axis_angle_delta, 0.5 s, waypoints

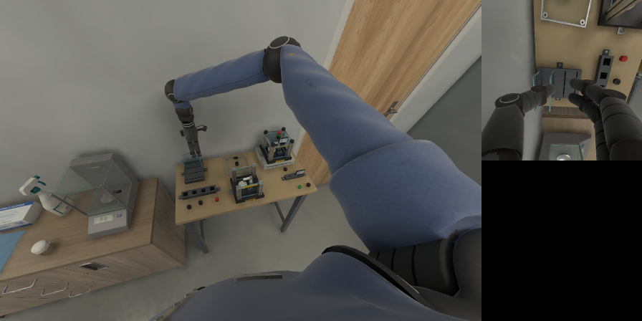R 843 62 191, -2 -1 -100, -100 0 2, 25, tips 0 -25 176, 15 23 178, -15 23 178. Base. Head -14 48. Camera 136 -23 855, 64 -16 -75, -25 -97 0

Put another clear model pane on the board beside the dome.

position: 2.7 5.1 -4.2; rotation: 0.22 -0.97 0.09 1.4; gripper: 2.5; thumb: 0.0 0.0 0.0; index: 0.0 0.0 0.0; middle: 0.0 0.0 0.0
base: 0.0 0.0 0.1
head: 0.1 0.0
